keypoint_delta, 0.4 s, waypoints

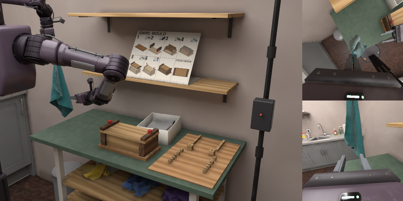R -418 456 1528, -75 16 64, 65 0 76, 43. L -571 210 1670, 6 99 11, 45 7 -89, 3. Base. Camera 1588, 0 30 95, 100 0 0

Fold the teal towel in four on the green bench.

R499500500 L500499499498500505502500497 B500500500
